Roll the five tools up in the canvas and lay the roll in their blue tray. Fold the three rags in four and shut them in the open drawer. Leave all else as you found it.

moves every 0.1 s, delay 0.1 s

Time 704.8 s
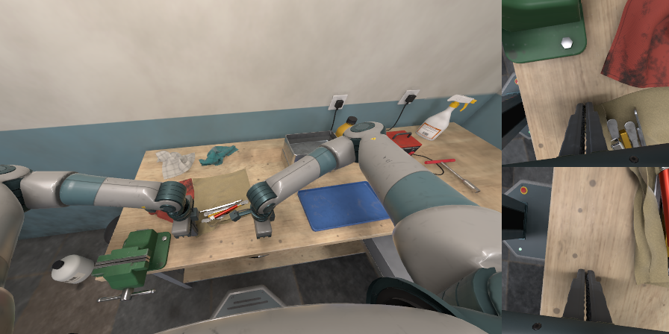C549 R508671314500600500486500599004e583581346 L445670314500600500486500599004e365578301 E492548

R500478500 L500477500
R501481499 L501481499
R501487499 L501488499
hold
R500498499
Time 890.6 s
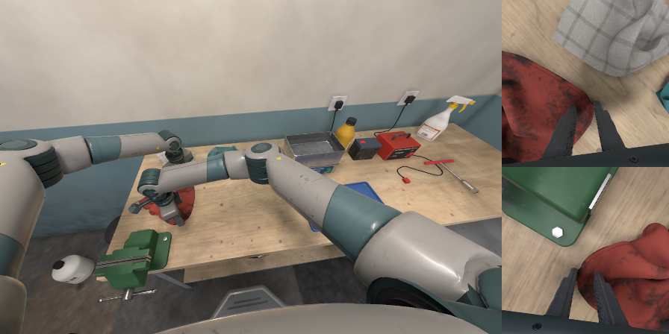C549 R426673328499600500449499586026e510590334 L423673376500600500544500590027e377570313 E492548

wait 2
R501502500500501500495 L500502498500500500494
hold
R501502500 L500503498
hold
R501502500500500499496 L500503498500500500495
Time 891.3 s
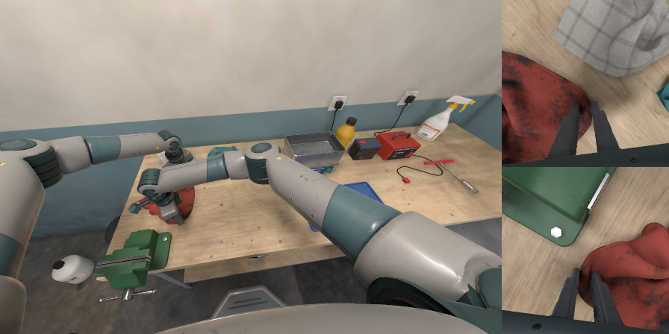C549 R426673328499600501450499587021e510590334 L422673376500600500544500590021e377570313 E492548

hold
hold
R501503500499500500500
R501502500499500500495 L500503498500500500496
hold
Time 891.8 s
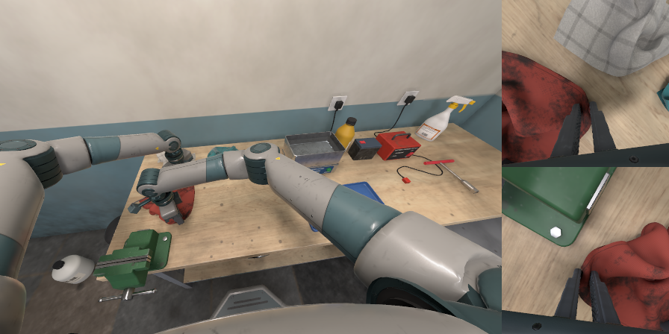C549 R426673329500600501450499586017e510590333 L422673376500600500544500590016e377570313 E492548

R501502500500500500500
L500502498
R501503500500500500497 L500503498500500500496
R501503500500500500497
L500503498
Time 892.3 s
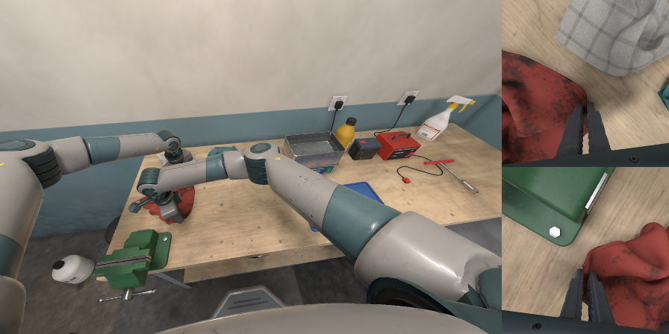C549 R426673329500600500450500586009e510590333 L422673376500600500544500590008e376570313 E492548

R501502500
R501502500500500500495 L500503498500500500495
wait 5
R501503499
hold
hold
hold
R504493498501498500500 L502494498499501500500
R506483498503495500500 L504484497499502500500
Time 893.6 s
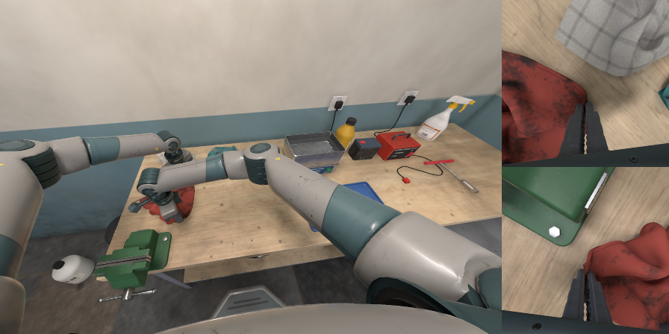C549 R426673329500600501450499586005e509590333 L422673376500600500544500590004e376570313 E492548

R509472497505492500500 L507472496498504500500
R511463497506490500500 L509462495497505500500
R513457496507489500500 L511457494496505499500
R513455496507488500500 L511454494496506499500
R514454496507488500500 L511454494496506499500
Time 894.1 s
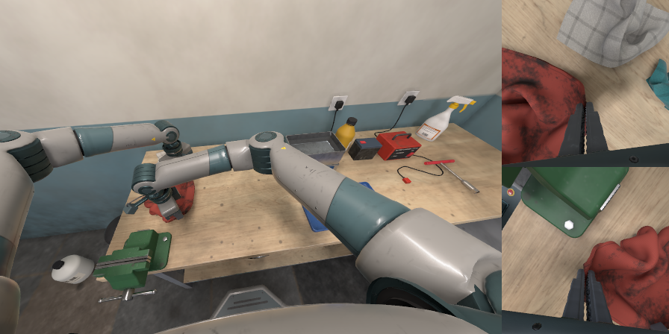C549 R430660328499600508440493579005e513583337 L425660374501600497549503587004e375565313 E492548

R514455496507488499500 L511454494496506499500
R515456496507489499500e507466510 L512456494496506500500
R516457496506489499500 L514457494496506499500
R518457495506490499500 L516457493496506499500
R520457494506490498500 L518456493496506499500e509479506
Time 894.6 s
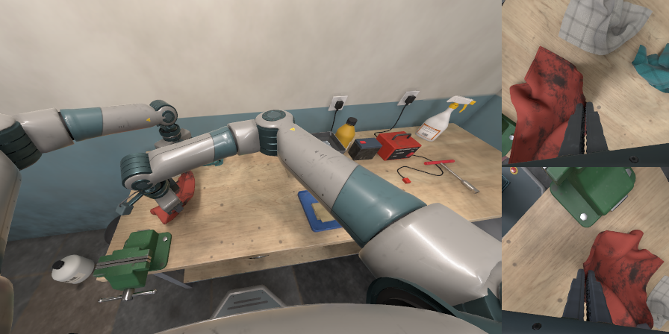C549 R435642326497598518427486567005e517570342 L430642372501600492556506583004e376556313 E492548

R522456493507491498500 L520455493497507499500e511475507
R523455492507491498500 L522455492497507499500e512476507
R524456492507491498500 L522456491497507499500
R524457492506492498500 L523457492496507499500
R522461493506492498500 L521460492496506499500
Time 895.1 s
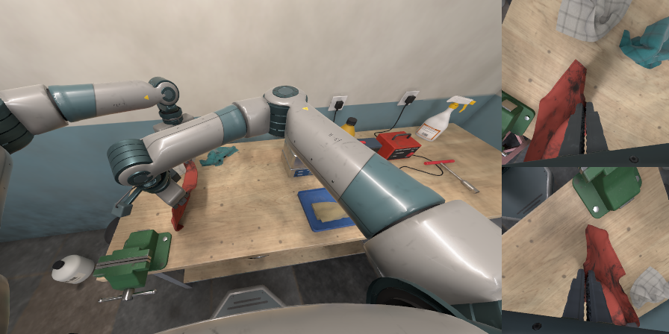C549 R443626324496596526420481557005e521556345 L437626369502599488563508577004e379546315 E492548

R521465493505493498500 L520464493497505499500
R518471494504494499500 L516470494498504499500
R514476495504496499500 L513476495498504499500
R509485496 L508485496
L505492498
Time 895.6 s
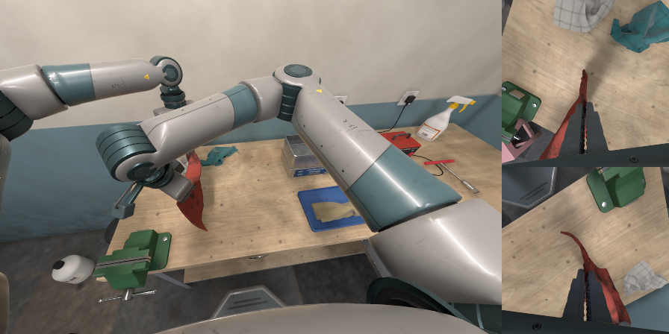C549 R451611322495594533414479547005e524546346 L444611367503599483569510572004e383539317 E492548

hold
R501499499500499500500
hold
hold
hold
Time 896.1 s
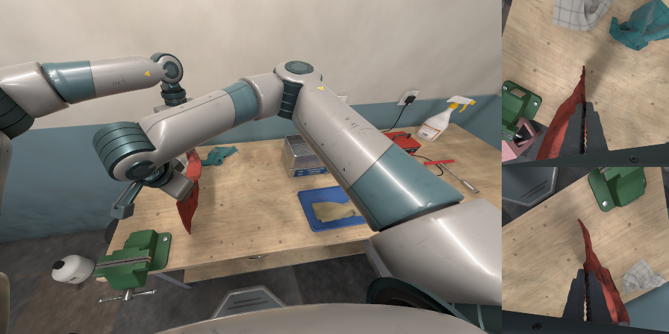C549 R451610321495594534414479546005e525544345 L445610367503598483569511571004e384538317 E492548

hold
hold
hold
hold
hold
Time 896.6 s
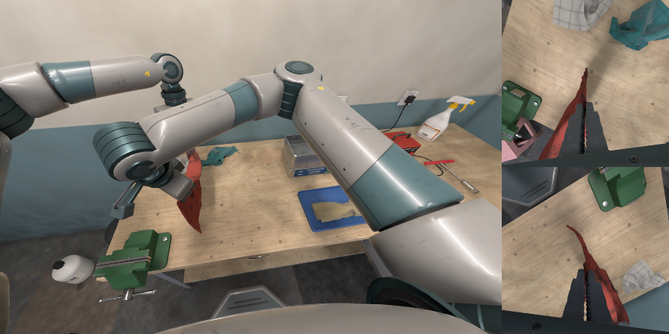C549 R451610321495594534414479546005e525544345 L445610367503598483569511571004e384538317 E492548

hold
hold
hold
hold
hold
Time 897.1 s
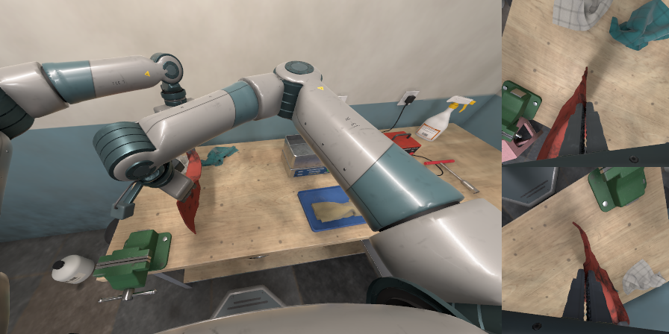C549 R451610321495594534414479546005e525544345 L445610367503598483569511571004e384539317 E492548

hold
hold
hold
hold
hold
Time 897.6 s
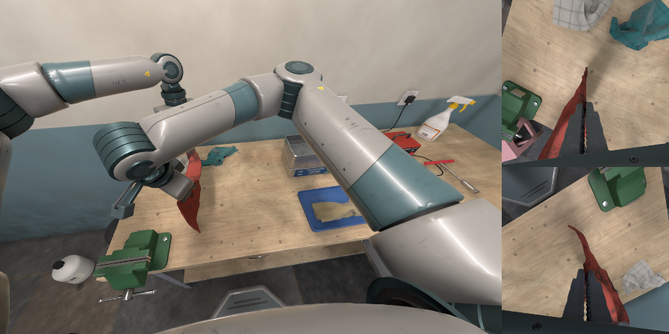C549 R451610321495594534414479546005e525544345 L445610367503598483569511571004e384539317 E492548

hold
hold
hold
hold
hold
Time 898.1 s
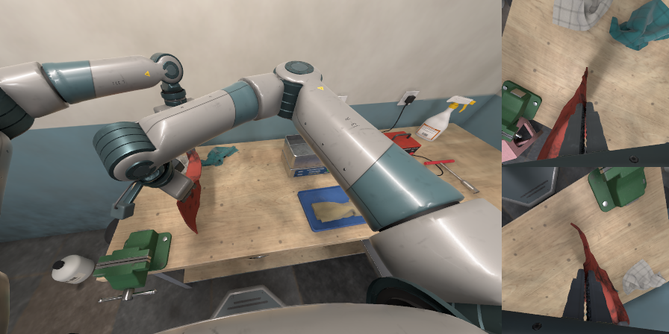C549 R451610321495594533414479546005e525544345 L445610367503598483569511571004e384539317 E492548

hold
hold
hold
hold
hold
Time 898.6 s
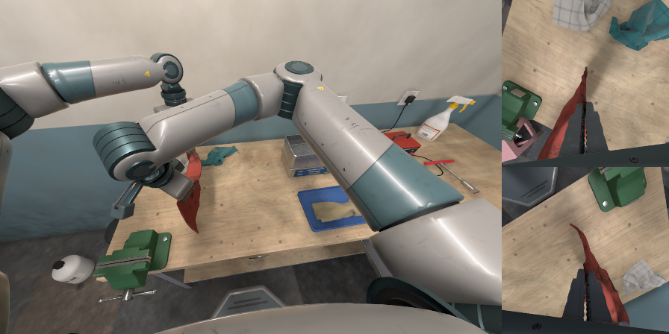C549 R451610321495594534414479546005e525544345 L445610367503598483569511571004e384539317 E492548

hold
hold
hold
hold
hold
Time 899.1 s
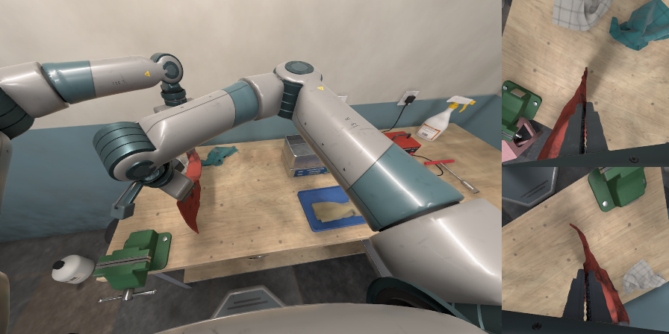C549 R451610321495594534414479546005e525544345 L445610367503598483569511571004e384539317 E492548

hold
hold
hold
hold
hold
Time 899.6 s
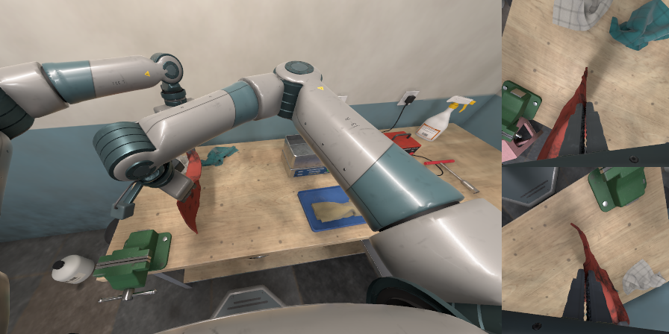C549 R451610321495594534414479546005e525544345 L445610367503598483569511571004e384539317 E492548

hold
hold
hold
hold
hold
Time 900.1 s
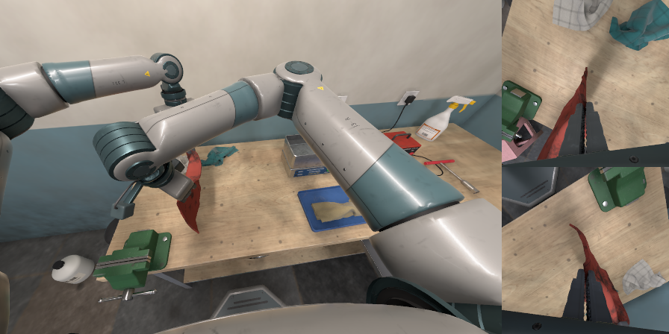C549 R451610321495594534414479546005e525544345 L445610367503598483569511571004e384539317 E492548

hold
R504503499 L504503499
R506508500 L506508499
R509513500 L509513500
R510516500 L510516500
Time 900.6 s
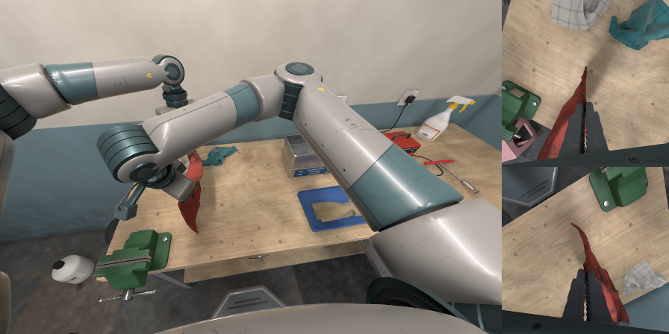C549 R452612322495594534414479546005e525545346 L446612367503598483569511571004e384539318 E492548

R512518500 L511518501
R513519500 L513520500
R515520500 L515520501
R517521500 L517520501
R520522501499500500500 L520521502501500500500
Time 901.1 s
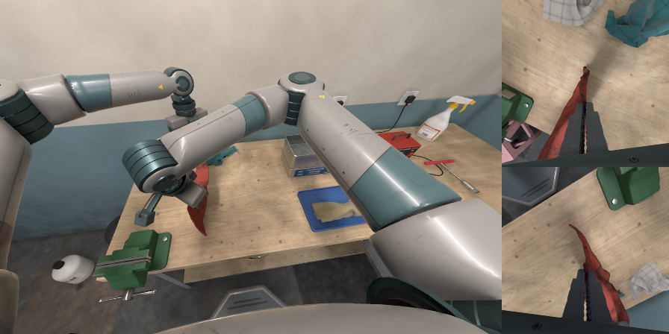C549 R457620322495594534414479546005e529550347 L450620368503598482569511571004e387543320 E492548

R523522501498501500500 L523522502
R526523502498501500500 L527523502501499501500e522511512
R529524503497501500500 L529524503501499501500
R531525503497501500500 L531524503502499501500
R533525503496501500500 L532525504502499500500
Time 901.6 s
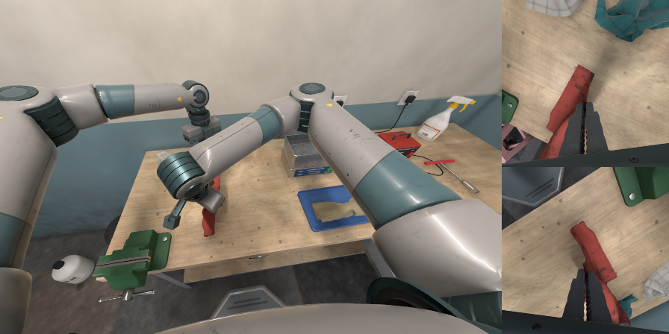C549 R465628323495595532414480548005e538557349 L459628369502599483568511572004e394548324 E492548

R533525503496502500500 L533525503502499500500
R533525503496502500500 L533526503501498500500
R532525503496502499500 L532525503502498501500
R531525503496502499500 L531525503
R531525503 L530524503502498500500
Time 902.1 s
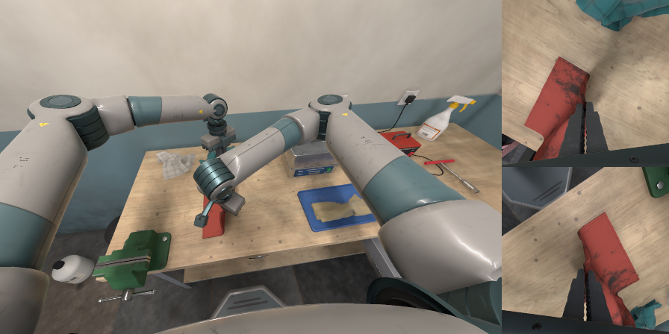C549 R480640325496597526416483551005e552564351 L473640371502599485566510574004e405554329 E492548

R530525503496502500500 L529524503502498500500
R530525503496502500500 L529525503502498500500
R530525503495502500500 L531525503503498500500
R530526502496502500500 L531526503503498501500
R531526503495503499500 L531526503503497501500
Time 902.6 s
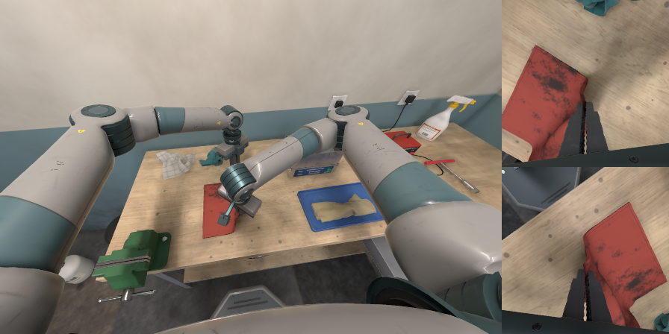C549 R492651327497598520417486554005e567572350 L485651372502599488564508576004e416561332 E492548

R530526502495503499500 L530526503503497501500
R529525503495503499500 L528525503504497500500
R527524502495502499500 L526523503504498500500
R524522502495502500500 L524521503504498500500
R521519502495502499500 L521518502
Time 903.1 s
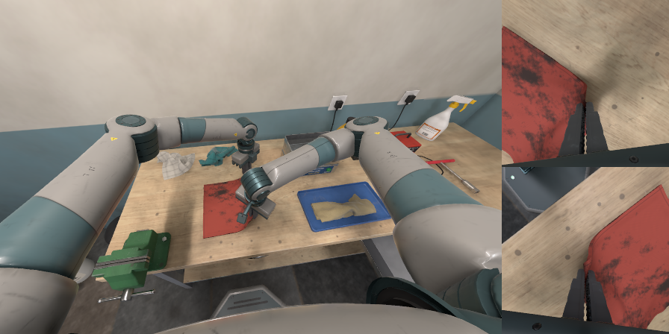C549 R504662328498599513419491558005e582578346 L497662374501600492561506579004e428568334 E492548

R518516501495502499500 L518516501504499500500
R515514501495501499500 L514514501
R512511501495500499500 L512512500504500500500
R510510501494500499500 L510510501504499500500
R508508500494500499500 L508509500504499500500
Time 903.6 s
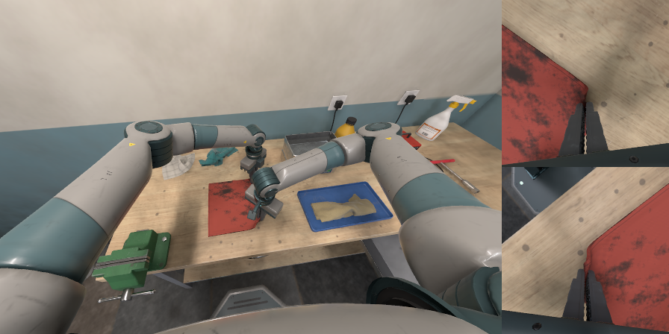C549 R511669329499600506420496560005e591580343 L504669375500600496560503580004e436573334 E492548

R506507500495500499500 L507507500504500500500
R505505499496500499500 L505505500503500500500
R502503499
hold
R500500499 L499500499
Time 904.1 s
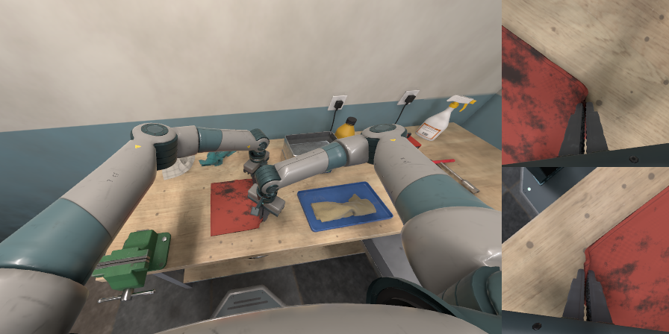C549 R513671330500600500420500560005e593581342 L507672376500600500560500580004e438575333 E492548

hold
hold
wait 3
R498499499 L498499499
L497499498
hold
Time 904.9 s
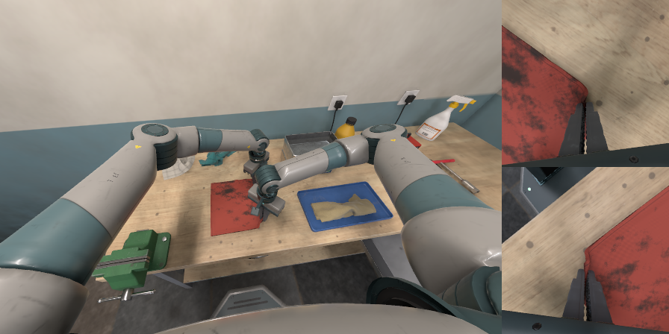C549 R513671330500600500420500560005e594581342 L506672376500600500560500580004e438575333 E492548

hold
L499499499
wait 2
R499501498500500500508 L499499499501500500509
L499500499
R499502498e499498501 L499500499500500500507
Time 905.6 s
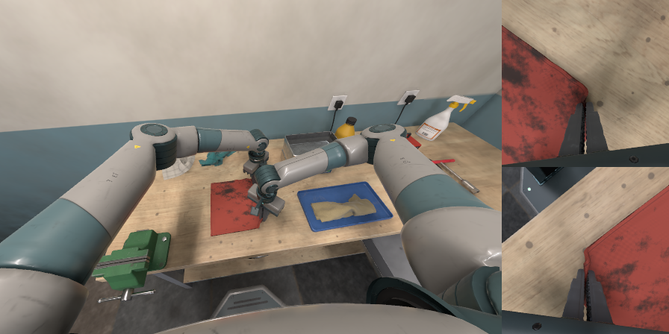C549 R513672330500600500420500560005e593581342 L506672376500600500560500580005e438575333 E492548

R499502499500500500510 L499501499500500500510
R500501499500500500505 L500500499500500500505
R500501499500500500493
L500500499500500500497
hold
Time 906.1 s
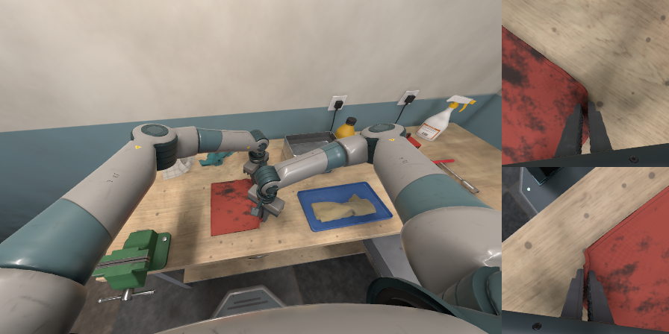C549 R513672330500600500420500560007e593581343 L506672376500600500560500580010e438575333 E492548

L500500499500500500504
R500500498500500500508 L500499499500500500509
R501500497 L500499500
R502500496500500500509 L501499501500500500507
R503500496 L502500503
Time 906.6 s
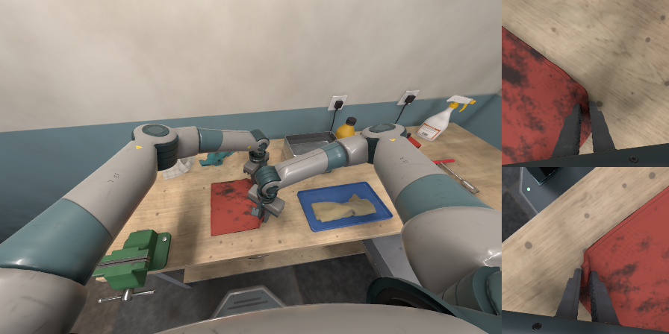C549 R513672330500600500420500560015e593581342 L506672376500600500560500580015e439575333 E492548

R504500495500500499506 L502500503500500500506
R505500495 L503500504
R505501495500500499507 L503499504500500500506
R505500495500500500500 L503499504
R505500495500500500506 L503499503501500499506
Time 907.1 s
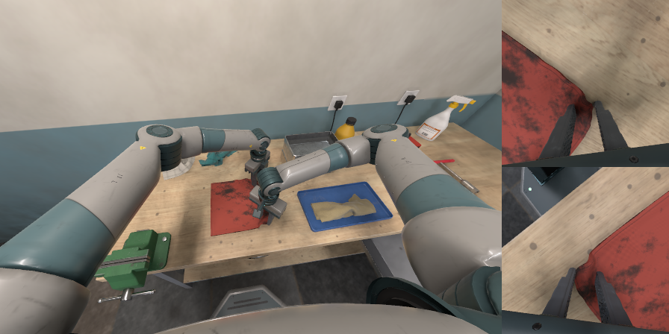C549 R515672328500600500420500560035e595581342 L508672378499600499560501580034e441576333 E492548

R504500495 L503500503
R503500496 L502499502501500499503
R502498497 L501498501
R501495498500500500504 L500495500
R500489498 L500488500
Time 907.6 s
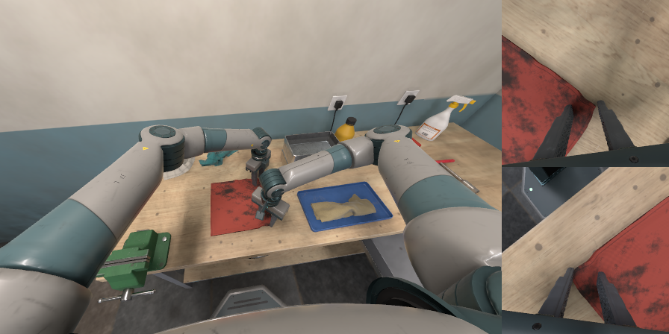C549 R517672327500600500420500560041e597581341 L509672379500600500560500580043e443576333 E492548

R500482499 L500481500500500500503
R500479498 L500478500
R500480498 L500479499
R499487498 L499486498
R499493499
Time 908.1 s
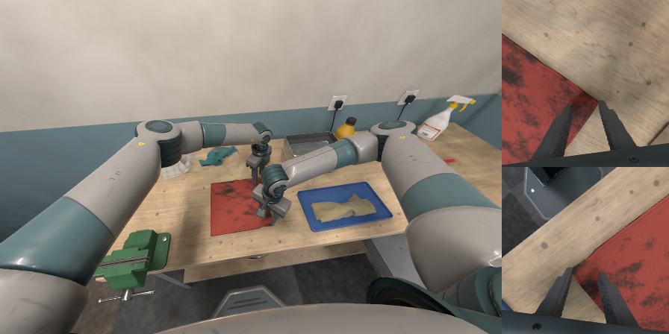C549 R517666327500600500420500560045e598577342 L509666380500600500560500580046e442572334 E492548

hold
hold
hold
hold
R500497501500503500500 L489496497500497500500
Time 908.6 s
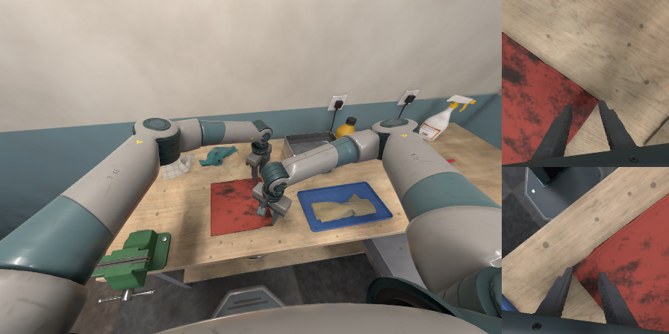C549 R517665327500600500420500560045e598576342 L509664379500600500560500580046e441571334 E492548

R502495503500506500500 L478494495500493500500e481492501
R504492506500510500500 L465491493500490500500
R505491507500512499500 L458489491500488500500
R505491508500514499500 L452488489500486500500
R505491508500515500500 L450488489500485500500
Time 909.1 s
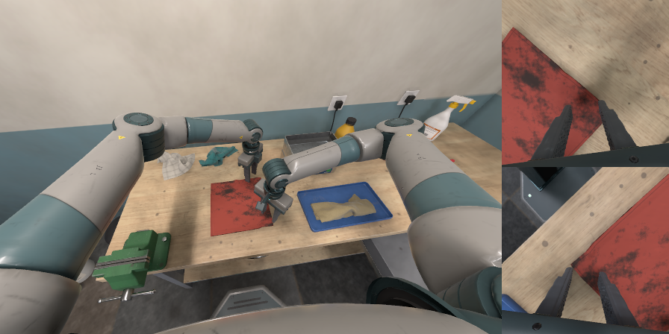C549 R519663329500600500427500568045e599575341 L498662378500600500551500586046e432568334 E492548

R505491510501515500500 L450490488500485500500
R504492511501516500500 L452491488500485500500
R501495512500516500500 L455494487499484500500
R498498514500516500500 L459497484499484500500
R496500518500517500500 L462500477499483500500
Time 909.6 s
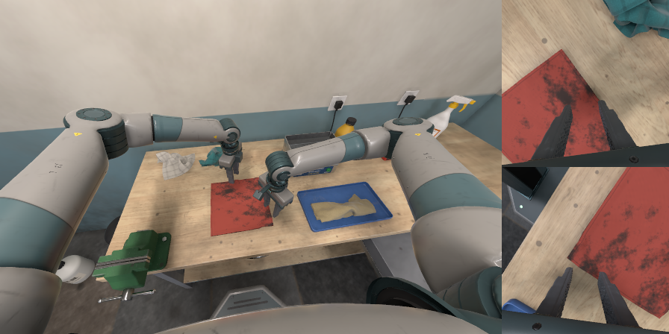C549 R520660334500600500444500583045e603574340 L479659373500600501530499595046e412563331 E492548

R494501523500518500503 L465502468500482500500
R492502527500519500500 L467504459500481500500
R490503529500519500500 L469505454499481500500
R489503529501518500500 L472506452499481500500
R490504528501517500500 L475506454499482500500e469500484
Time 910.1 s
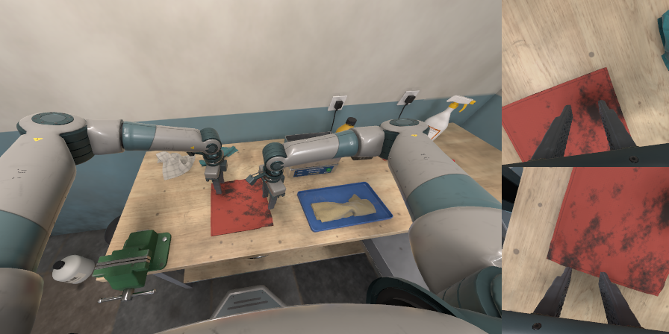C549 R518661344500600499468501595048e601575341 L465660359500600501504499600046e395562325 E492548

R492503524501515500500 L480505459499485500500
R494502519500512500500e490500504 L485503468499489500500
R496501511 L491501479499493501500
L495500489
R500500501501501500500
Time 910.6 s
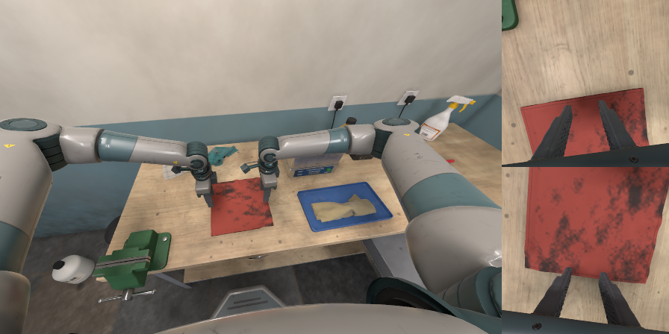C549 R515662353500600499485501599048e598576342 L458662346500600500486500599046e384562319 E492548

L500499498500500500500
hold
hold
R499505499 L502506499
R499511499 L503512498
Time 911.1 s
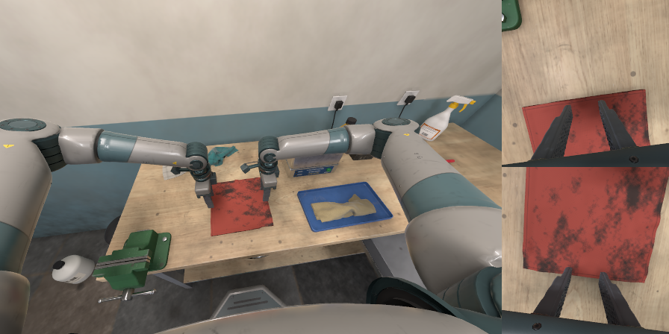C549 R515662353500600500486500599048e597576342 L457662345500600500485500599046e384562319 E492548

R499518499500499500500 L505519498
R499521500 L506522497500499500500
R499520500 L507521497
R499516499 L506518497501499499500
R499510499
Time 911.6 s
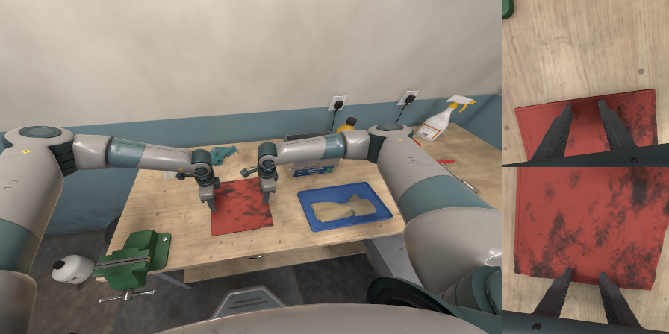C549 R515670354500600500485500599048e596580342 L460670344500600499485500599046e386567320 E492548

L501505498
hold
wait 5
L501499499
hold
hold
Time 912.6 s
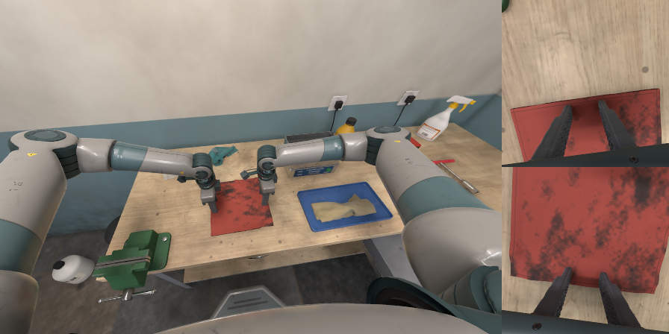C549 R514672354500600500485500599048e596582341 L460672344501600500484500599046e386569320 E492548

R501500499 L500500499
R500501499 L500501499
R500502499 L500502499
R500503499 L500503499
R500503499500500500493 L500503499500500500495
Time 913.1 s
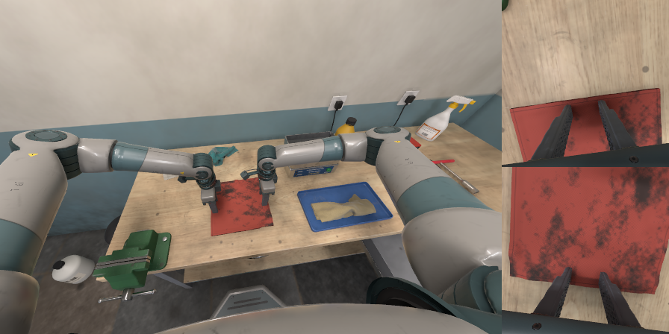C549 R514672354500600500485500599048e596582342 L460673344500600500484500599046e387570320 E492548

L500502499
hold
hold
R500502498500500500495 L500502499500500500495
hold
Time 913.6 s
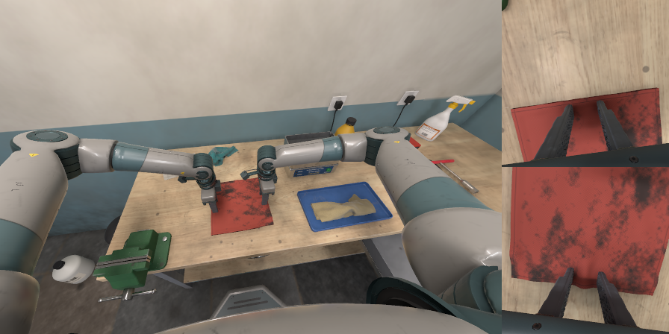C549 R514673354500600500485500599037e595582342 L460673345500600500484500599037e387570320 E492548

hold
hold
R500501498500500500495 L500502499500500500494
hold
R500502499
hold
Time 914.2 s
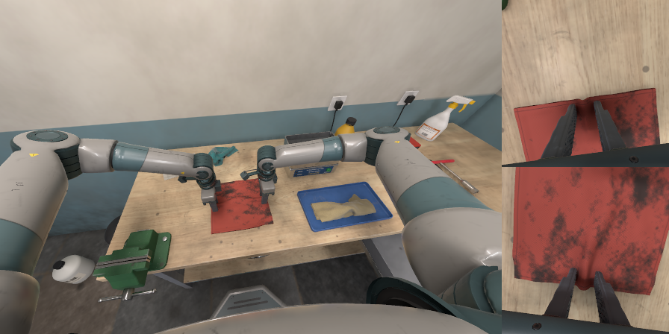C549 R514673354500600501485499599032e595582342 L460673345500600500484500599031e387570320 E492548

R500502499499500500496 L500501499500500500496
hold
L500502499
hold
R501502499500500500494 L500502499500500500494
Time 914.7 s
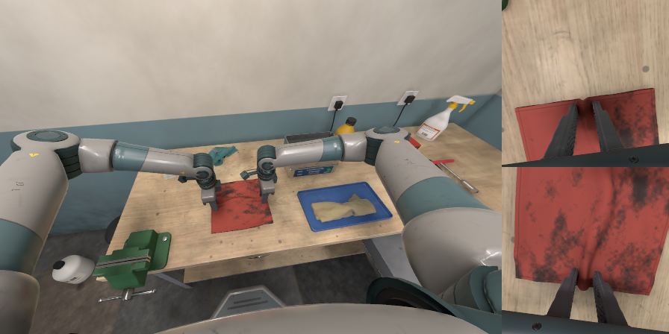C549 R514673354500600500485500599028e595582342 L460673345500600500484500599027e387570320 E492548

hold
hold
hold
R501502498500500500495 L499502499500500500496
hold
hold
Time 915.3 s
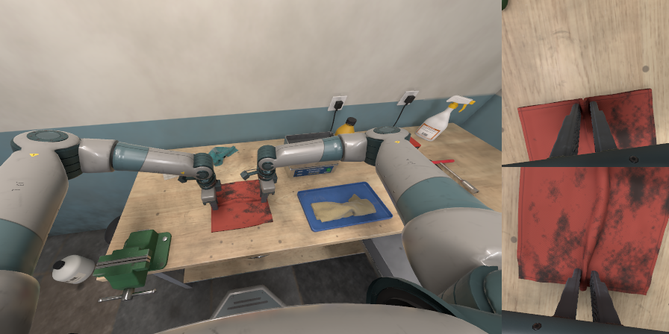C549 R514673354500600500485500599017e595582342 L460673345500600500484500599018e387570320 E492548

hold
R500502499500500499495 L500502499500500500495
hold
hold
hold
R501502499500500500496 L500502499500500500496
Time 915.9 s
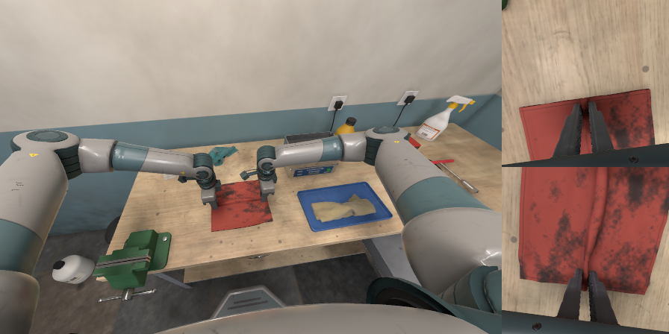C549 R514673354500600500485500599013e595582342 L460673345501600500484500599013e387570320 E492548

hold
hold
hold
R501502498500500500495 L499502499500500500495
hold
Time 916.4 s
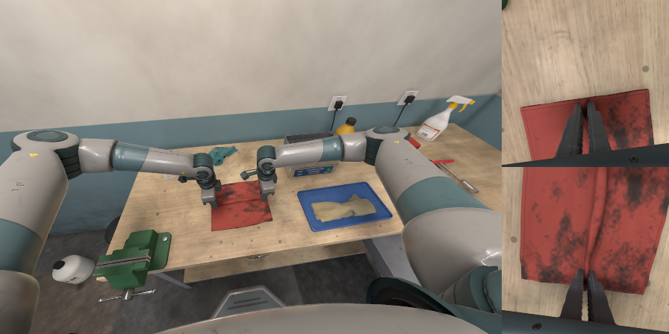C549 R514673354500600500484500599005e595582342 L461673345501600500484500599005e387570320 E492548

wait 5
R501503499
hold
hold
R500495500 L499495501
R500488501 L499488503500501501500
R499479503499501500500 L499479506
R499472505 L499472507
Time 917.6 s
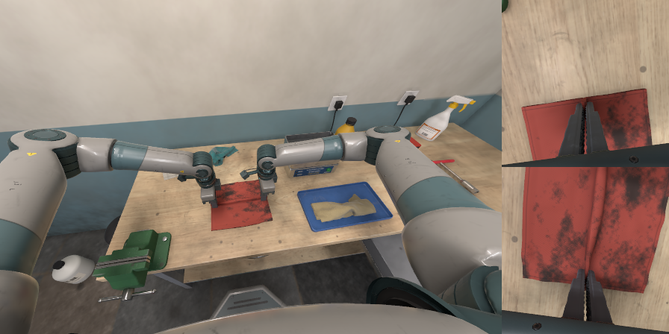C549 R514672354500600500485500599005e595582342 L460672345500600500485500599005e387569320 E492548

R498468506 L499468508
R498468506 L498467509
R498469507 L498469510
R498471510501501500500 L498472512
R498473512502501500500 L498473514502500501500
